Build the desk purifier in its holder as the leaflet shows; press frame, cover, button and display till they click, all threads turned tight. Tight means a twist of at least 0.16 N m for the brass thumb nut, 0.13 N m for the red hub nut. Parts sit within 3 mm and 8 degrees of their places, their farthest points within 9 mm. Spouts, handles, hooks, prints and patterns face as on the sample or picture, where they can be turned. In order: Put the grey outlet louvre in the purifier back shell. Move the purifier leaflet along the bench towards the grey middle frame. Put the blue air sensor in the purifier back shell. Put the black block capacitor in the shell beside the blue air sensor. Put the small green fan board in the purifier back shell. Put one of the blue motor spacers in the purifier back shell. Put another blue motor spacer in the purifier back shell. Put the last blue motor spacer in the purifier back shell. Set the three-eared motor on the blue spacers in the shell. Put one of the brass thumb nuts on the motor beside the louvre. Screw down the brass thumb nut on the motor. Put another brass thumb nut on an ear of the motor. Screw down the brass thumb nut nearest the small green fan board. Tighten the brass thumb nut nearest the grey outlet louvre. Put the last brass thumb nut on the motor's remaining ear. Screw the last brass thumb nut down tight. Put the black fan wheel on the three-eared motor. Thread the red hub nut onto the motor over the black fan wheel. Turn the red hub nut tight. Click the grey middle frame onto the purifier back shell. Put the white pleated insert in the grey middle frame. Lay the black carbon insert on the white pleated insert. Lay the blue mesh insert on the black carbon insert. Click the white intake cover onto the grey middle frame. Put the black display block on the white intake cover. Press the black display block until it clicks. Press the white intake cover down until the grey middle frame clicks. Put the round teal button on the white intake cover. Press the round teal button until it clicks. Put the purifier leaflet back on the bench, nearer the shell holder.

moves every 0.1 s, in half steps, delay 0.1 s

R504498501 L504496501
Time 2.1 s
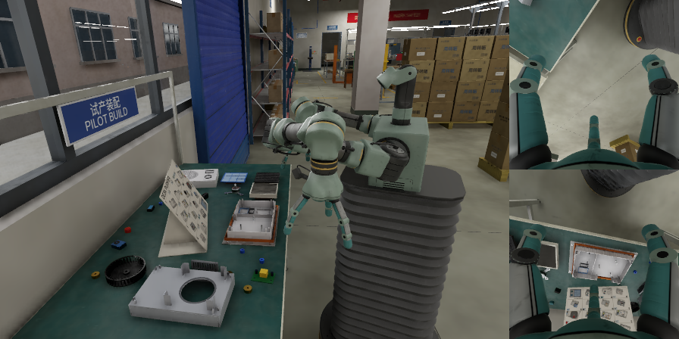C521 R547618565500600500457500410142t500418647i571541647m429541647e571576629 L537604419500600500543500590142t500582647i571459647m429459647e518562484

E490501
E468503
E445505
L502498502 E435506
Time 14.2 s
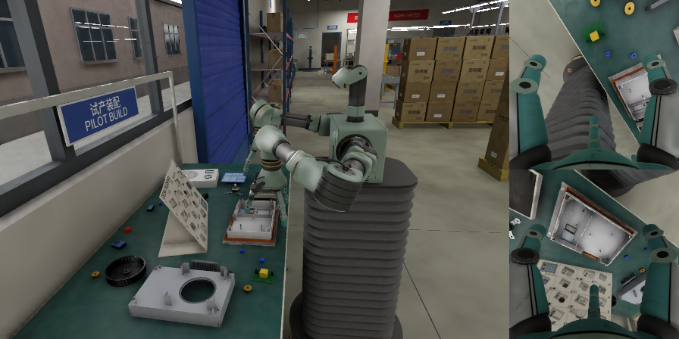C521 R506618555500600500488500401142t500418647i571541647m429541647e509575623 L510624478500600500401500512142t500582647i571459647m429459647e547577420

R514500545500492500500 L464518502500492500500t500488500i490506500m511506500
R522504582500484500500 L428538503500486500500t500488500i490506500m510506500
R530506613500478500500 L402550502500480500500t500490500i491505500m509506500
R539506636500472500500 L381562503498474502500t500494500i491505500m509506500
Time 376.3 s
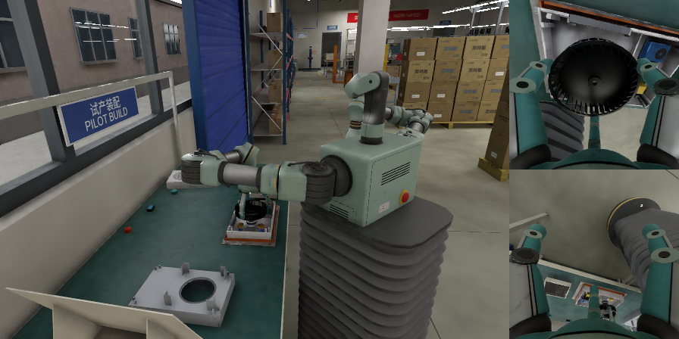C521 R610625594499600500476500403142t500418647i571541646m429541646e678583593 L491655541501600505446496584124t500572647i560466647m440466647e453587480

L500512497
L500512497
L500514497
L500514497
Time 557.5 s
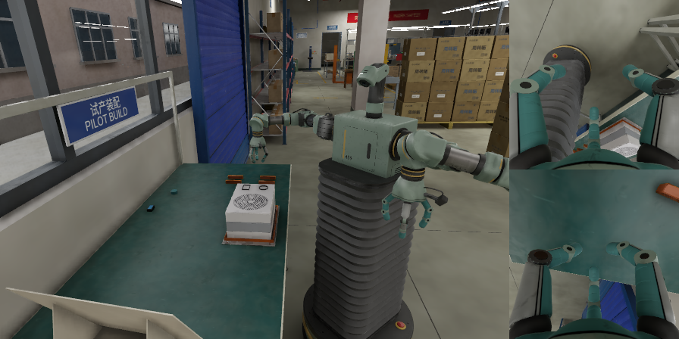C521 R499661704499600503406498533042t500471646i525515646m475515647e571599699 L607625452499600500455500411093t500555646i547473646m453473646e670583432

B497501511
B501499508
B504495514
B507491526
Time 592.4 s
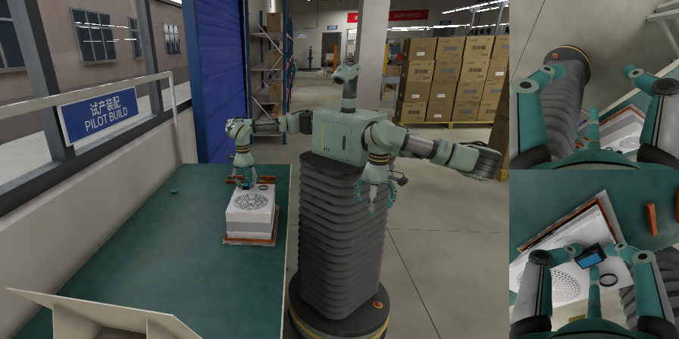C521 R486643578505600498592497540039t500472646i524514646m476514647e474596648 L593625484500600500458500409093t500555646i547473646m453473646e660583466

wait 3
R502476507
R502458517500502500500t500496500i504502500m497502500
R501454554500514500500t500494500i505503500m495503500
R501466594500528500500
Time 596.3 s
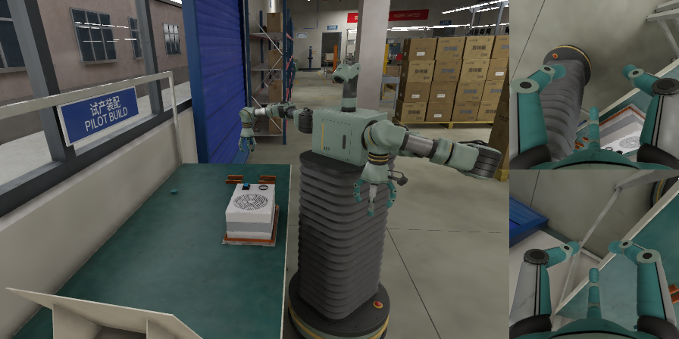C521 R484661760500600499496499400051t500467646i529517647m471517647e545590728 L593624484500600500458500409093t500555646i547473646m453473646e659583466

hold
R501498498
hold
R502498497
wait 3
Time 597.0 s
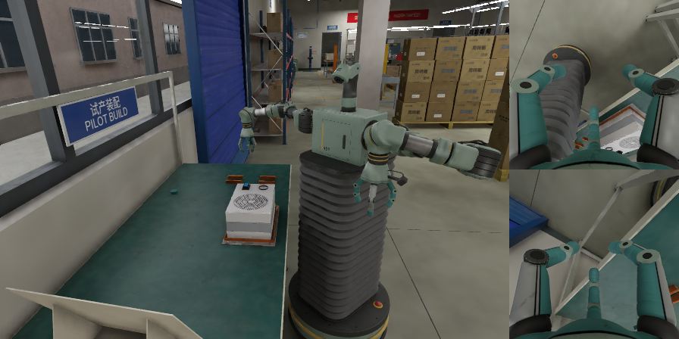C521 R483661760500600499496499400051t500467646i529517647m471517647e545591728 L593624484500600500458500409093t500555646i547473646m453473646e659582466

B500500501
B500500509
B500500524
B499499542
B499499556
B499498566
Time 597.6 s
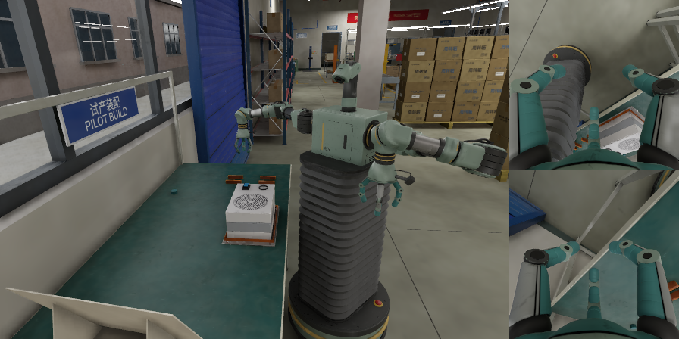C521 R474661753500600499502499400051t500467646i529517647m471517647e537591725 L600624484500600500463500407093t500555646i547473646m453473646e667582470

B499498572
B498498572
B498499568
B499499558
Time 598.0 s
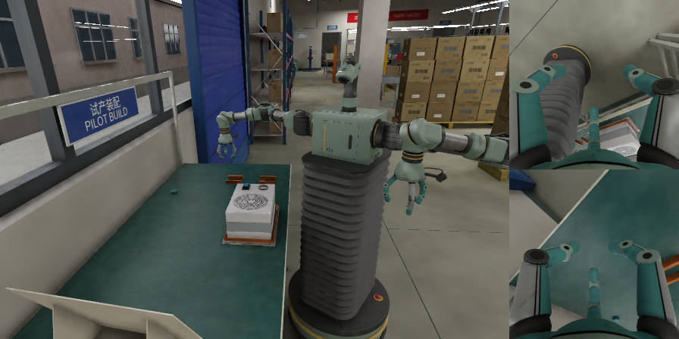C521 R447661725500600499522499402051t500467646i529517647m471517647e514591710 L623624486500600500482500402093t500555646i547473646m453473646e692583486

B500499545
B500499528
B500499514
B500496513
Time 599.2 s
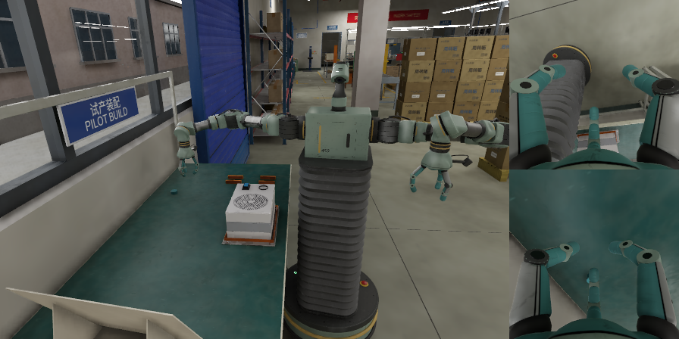C521 R398661660501600499558499419051t500467646i529517647m471517647e466591672 L654624509500600500522500402093t500555646i547473646m453473646e718583535

B501485542
B500491525
hold
hold
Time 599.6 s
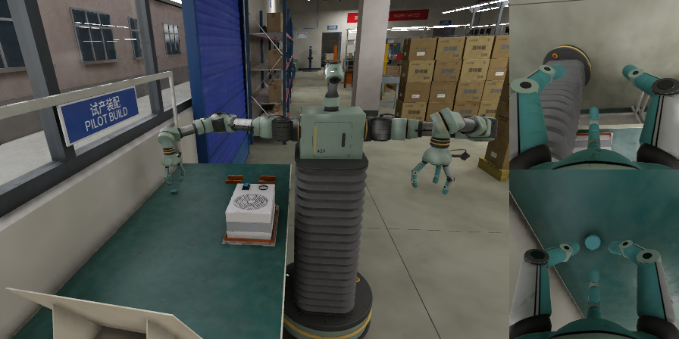C521 R387661636501600500568499427051t500467646i529517647m471517647e453590657 L660624519500600500534500406093t500555646i547473646m453473646e720583554

hold
hold
hold
hold
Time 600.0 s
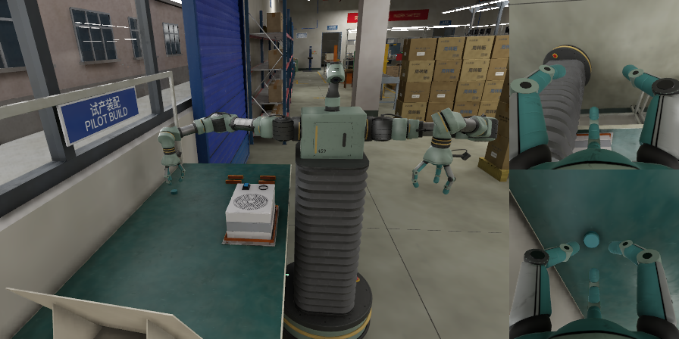C521 R388661636501600500568499427051t500467646i529517647m471517647e453590657 L661625519499600500534500406093t500555646i547473646m453473646e720583554

hold
hold
hold
R500504502
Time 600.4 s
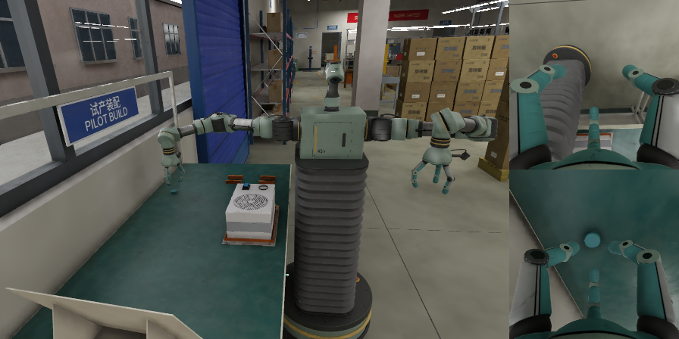C521 R387661636501600500568499427051t500467646i529517647m471517647e453591657 L660624519500600500534500406093t500555646i547473646m453473646e719582553

R498512502500500502500
R498524502
R500528502
R502522502
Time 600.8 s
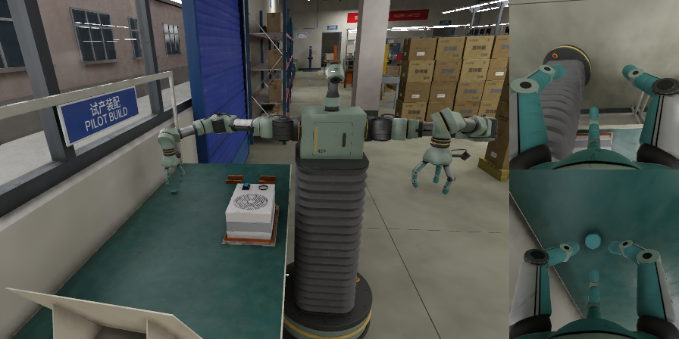C521 R387663636500600500568500427051t500467646i529517647m471517647e453592657 L660624519500600500534500406093t500555646i547473646m453473646e719583553

hold
hold
hold
hold
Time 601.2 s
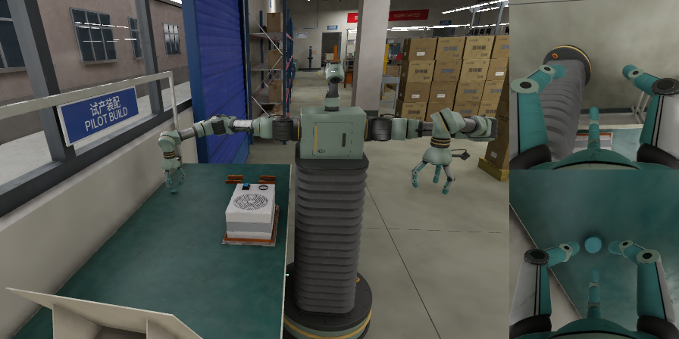C521 R387666636500600500568500427051t500467646i529517647m471517647e453593656 L660624519500600500534500406093t500555646i547473646m453473646e719583553

R501516504
R499534504
R499550504
R500550502
R500536502
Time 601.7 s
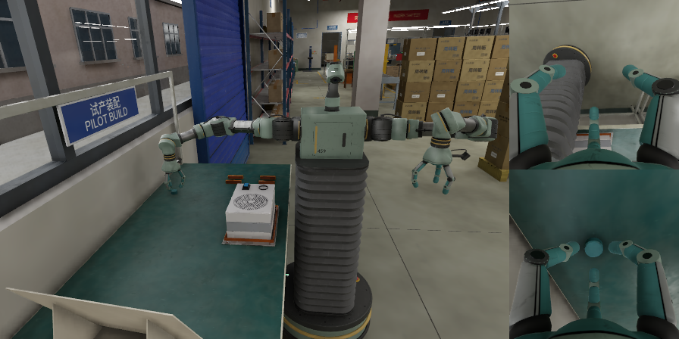C521 R386671636500600500568500427051t500467646i529517647m471517647e452596655 L660624519500600500534500406093t500555646i547473646m453473646e719583553

R502518502
hold
Rt500504500i496498500m505498500
Ri495497500m505497500
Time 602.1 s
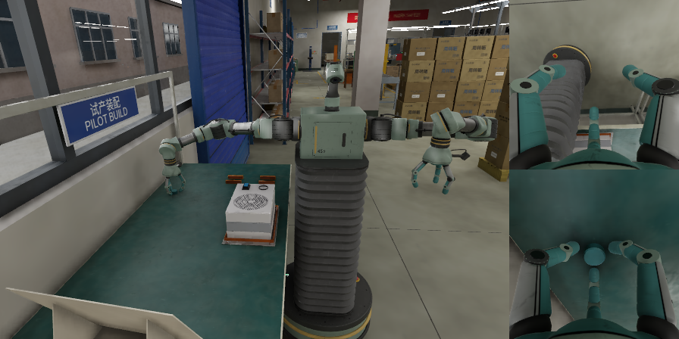C521 R386676636500600500568500427051t500467646i529517647m471517647e452598654 L660624519500600500534500406093t500555646i547473646m453473646e719583553

Rt500504501m505497500
Rt500504501i495497500m505497500
Rt500505500i495497500m505497500
Rt500506500i495497500m505497500
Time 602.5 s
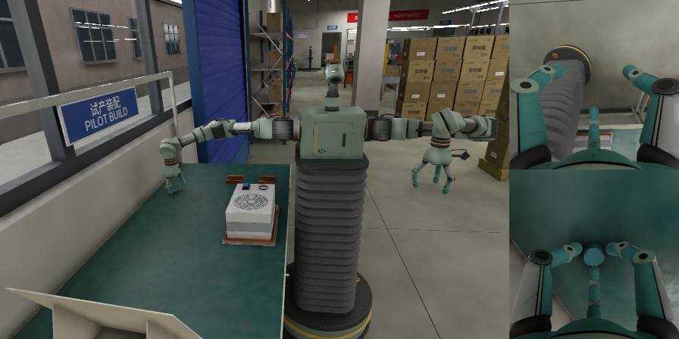C521 R386676636500600500568500427041t500471647i524514647m476514647e452598654 L660624519500600500534500406093t500555646i547473646m453473646e719583553

Rt500506500i495497500m505497500
Rt500501499i499499499m502499499
Rt500505497i493496496m508496496
Rt500510495i487492493m514492493
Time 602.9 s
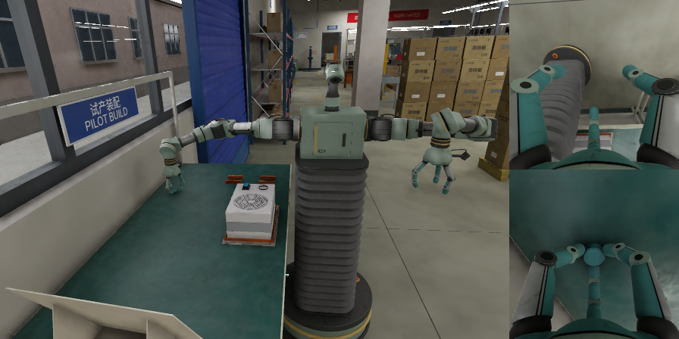C521 R386676636500600500568500427032t500475647i521512647m480512647e452598654 L660624519500600500534500406093t500555646i547473646m453473646e719582553

Rt500514494i483490491m517490491
hold
Ri484491492
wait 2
R504478498
R509460489500498500500
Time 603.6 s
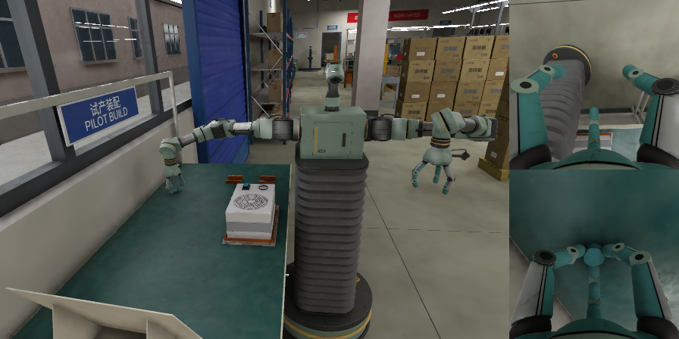C521 R386676636500600500568500427029t500477646i519511646m481511646e452598654 L660624519500600500534500406093t500555646i547473646m453473646e719582553

R521446459500486500500e504472512
R537442427500472500500e504470512
R553444394500460500500e501470506
R562444375500454500500e498468498
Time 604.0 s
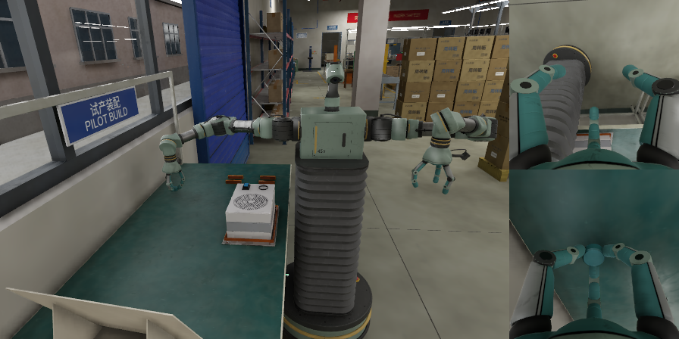C521 R390668629500600500574500433029t500477646i519511646m481511646e453594656 L660624519500600500534500406093t500555646i547473646m453473646e719583553

R567446364500450500500e490472485
R567446360500450500500e482476472
R569448360500448500500
R569446360500450500500
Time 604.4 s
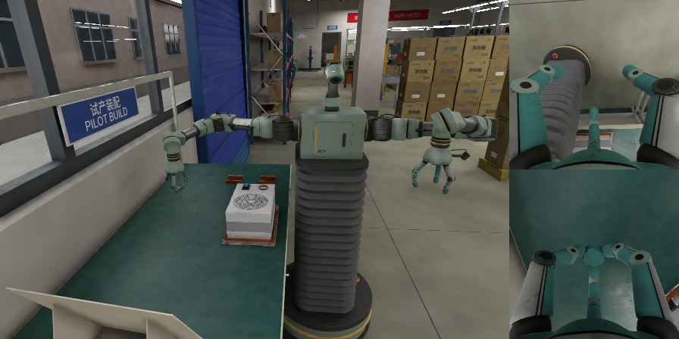C521 R400660607500600500590500456029t500477646i519511646m481511646e452590655 L660624519500600500534500406093t500555646i547473646m453473646e719582553

R569448362500450500500
R569446360500450498500e469490431
R569446360500450498500e468496422
R569446360500448498500e466502410
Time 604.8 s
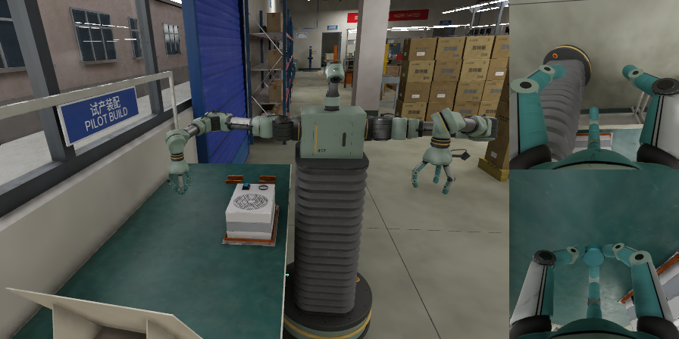C521 R411651584499600501599501483029t500477646i519511646m481511646e447586646 L660625519500600500534500406093t500555646i547473646m453473646e720582554

R567446362498448500500
R567446362498448500500
R567446362500450500500
R571448364500450500500
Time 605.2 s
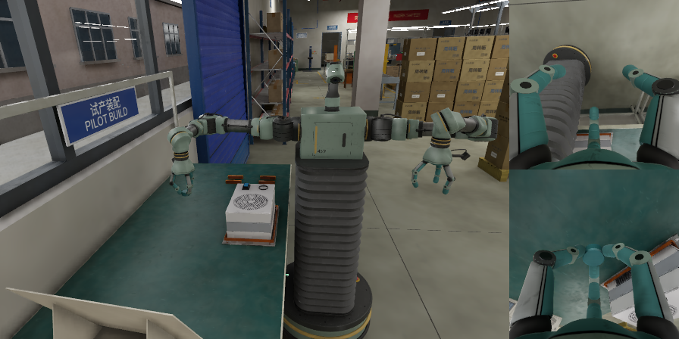C521 R422643561499600500599501512029t500477646i519511646m481511646e442586631 L660624519500600500534500406093t500555646i547473646m453473646e719582554

R587456378500450500500
R608464397500448500500
R631478425500448500500
R648486447500448500500
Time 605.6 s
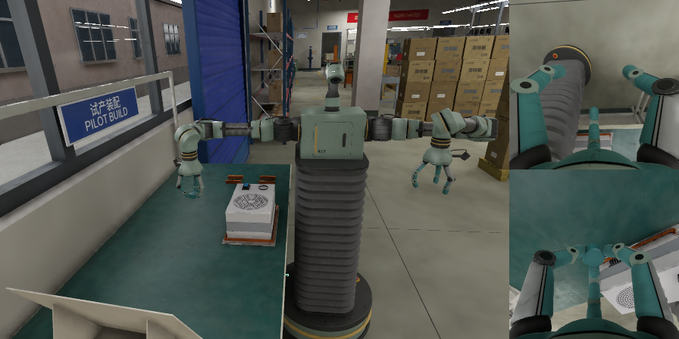C521 R436636541499600500592500540029t500477646i519511646m481511646e439588612 L660625519500600500534500406093t500555646i547473646m453473646e720582554

R657494464498450498500
R661496469500450498500
R661498469500450498500e509506410
R661498469500448498500e516502393
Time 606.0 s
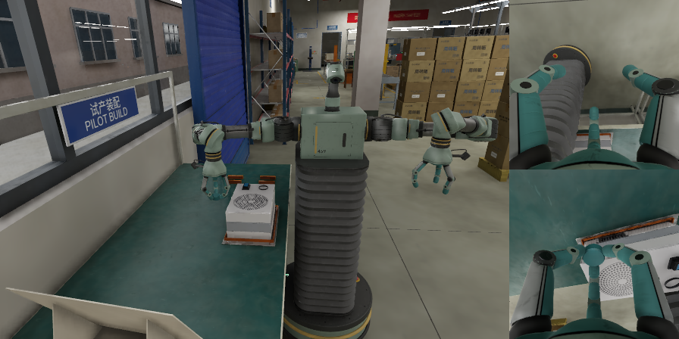C521 R461635534499600500576500565029t500477646i519511646m481511646e439590601 L661624519500600500534500406093t500555646i547473646m453473646e720582554

R661498469500448500500e523502384
R661498469500450500500e532506373
R661498469500450500500e547510361
R661498469500450498500
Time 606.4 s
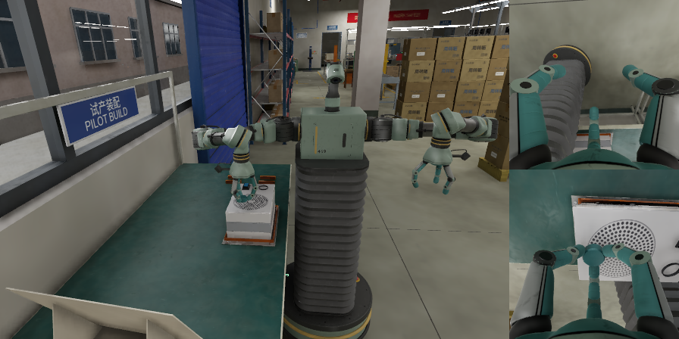C521 R484636529499600500557501582029t500477646i519511646m481511646e442591583 L661625519500600500534500406093t500555646i547473646m453473646e720583554

R661496469500450498500
R659498469500450498500
R657498470500450498500
R649498471500452498500
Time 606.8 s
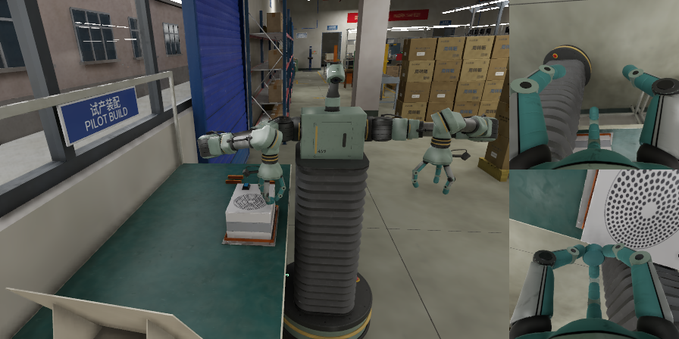C521 R511636523499600500532500595029t500477646i519511646m481511646e453592559 L661625519500600500534500406093t500555646i547473646m453473646e720582554

R626498476500460498500
R595498484500470500500
R556498493500482500500
hold
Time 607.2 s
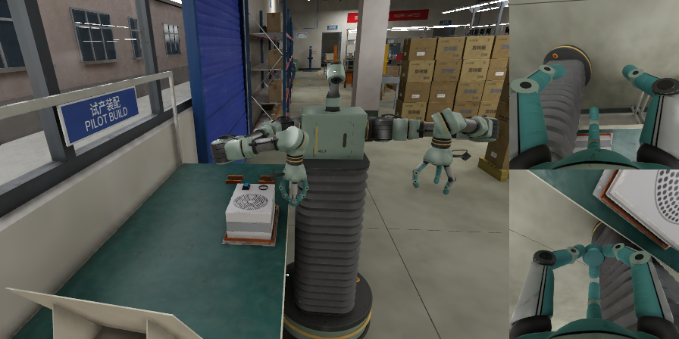C521 R534636518499600500507500600029t500477646i519511646m481511646e468591541 L661625519500600500534500406093t500555646i547473646m453473646e720582554

hold
hold
hold
hold
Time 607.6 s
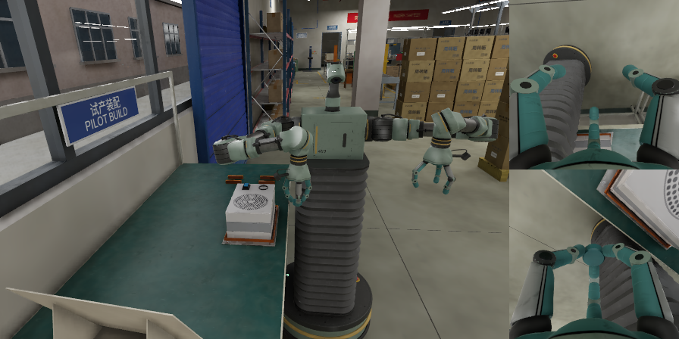C521 R536636518499600500505500600029t500477646i519511646m481511646e471591538 L661625519500600500534500406093t500555646i547473646m453473646e720582554

hold
hold
R496498502
hold
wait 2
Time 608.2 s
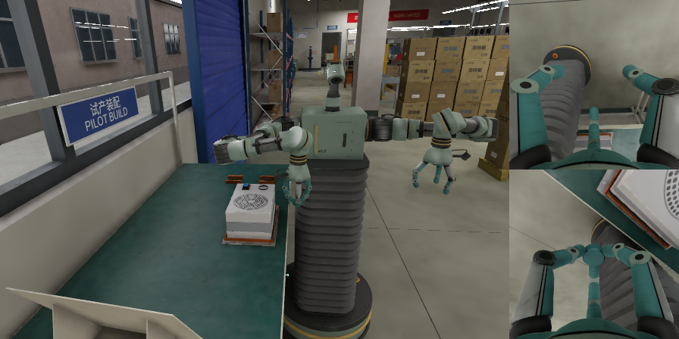C521 R536636518500600500505500600029t500477646i519511646m481511646e470591538 L661625519499600500534500406093t500555646i547473646m453473646e720582554

hold
B500503495
B500511481
B499523462
B499532448
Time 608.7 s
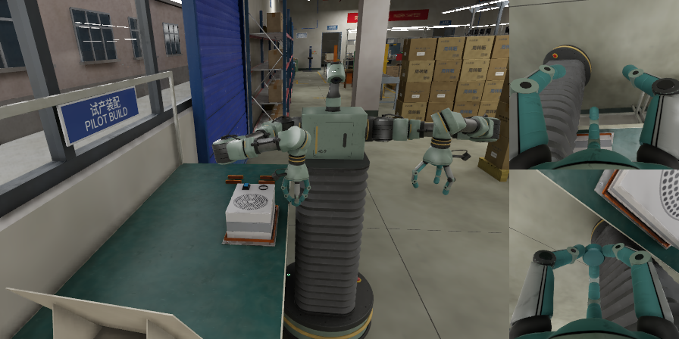C521 R534636519500600500508500600029t500477646i519511646m481511646e471591541 L659624516500600500531500405093t500555646i547473646m453473646e720583551

R509496503 B499534444
B500530451
B500520467
B500509484
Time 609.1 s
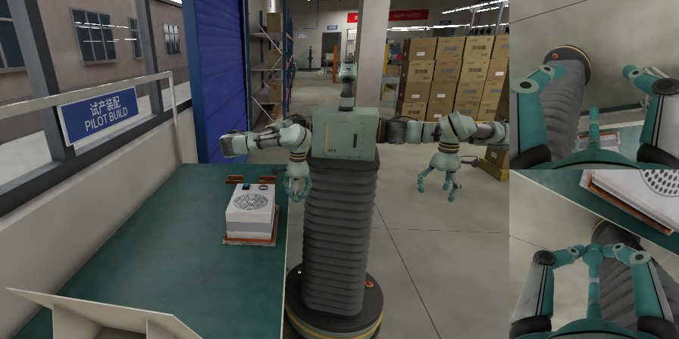C521 R536635526499600500522500597029t500477646i519511646m481511646e474591556 L660625505499600500517500401093t500555646i547473646m453473646e723582530

B500501488
B500500479
B500501463
B500503449
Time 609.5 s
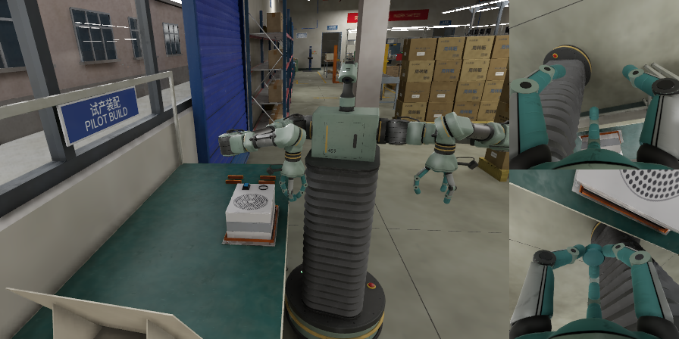C521 R531636529500600500528500596029t500477646i519511646m481511646e473591563 L653624502500600500512500401093t500555646i547473646m453473646e720582523

B500504438
B499505430
B499505424
B500504421
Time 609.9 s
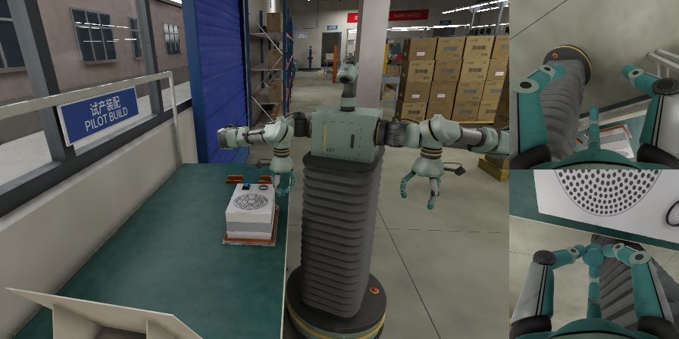C521 R521636542500600500544500590029t500477646i519511646m481511646e469591584 L636625493499600500494500400093t500555646i547473646m453473646e706583505

B501504421
B500504424
B500504430
B500504439
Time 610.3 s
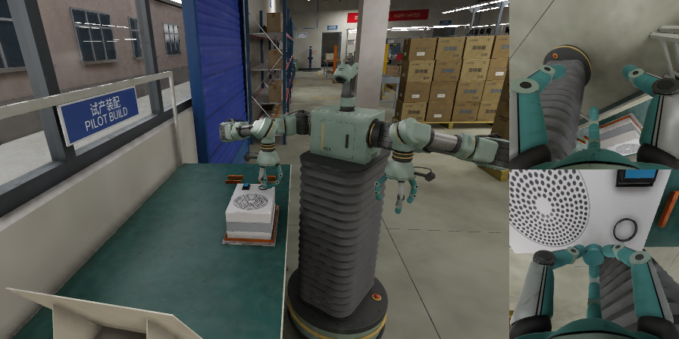C521 R510636559500600500561500579029t500477646i519511646m481511646e469591613 L614625488500600500475500403093t500555646i547473646m453473646e682582483

B500503451
B499502464
B500501479
hold
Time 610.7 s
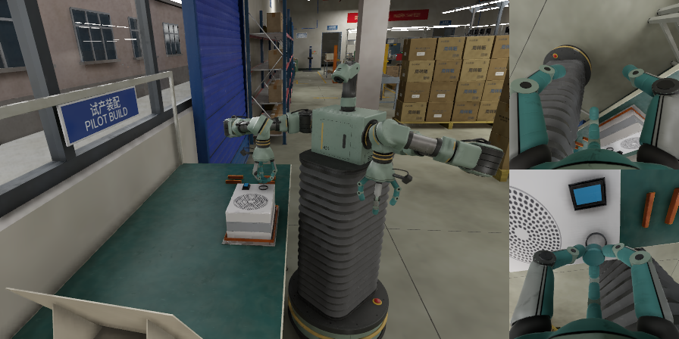C521 R505636573500600500572500569029t500477646i519511646m481511646e472591632 L597625487500600500460500408093t500555646i547473646m453473646e664582472

hold
hold
hold
hold
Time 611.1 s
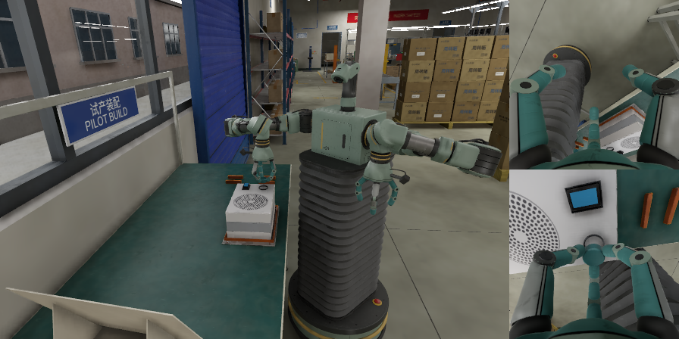C521 R505636573500600500573500569029t500477646i519511646m481511646e473591634 L596625487500600500460500409093t500555646i547473646m453473646e663582471

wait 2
R500504503
R500512503
R500518503
R500520503
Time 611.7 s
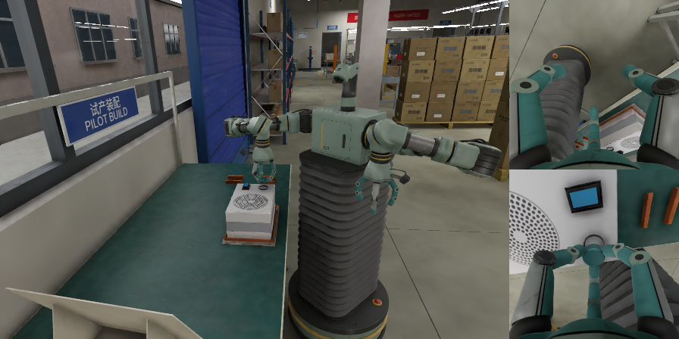C521 R505636573500600500573500569029t500477646i519511646m481511646e473592634 L596625487500600500460500409093t500555646i547473646m453473646e663582471

Ri485490493m515489492
R502506504
hold
hold
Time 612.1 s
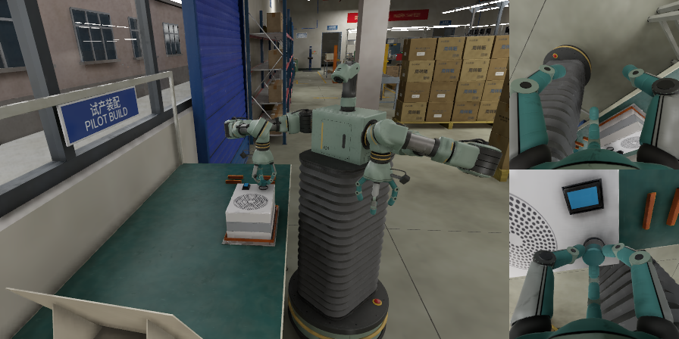C521 R505639573500600500573500569029t500476646i519511646m481510646e473594634 L596625487500600500460500409093t500555646i547473646m453473646e663582471

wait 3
R500500503
R500506503
R500510503
R502512504
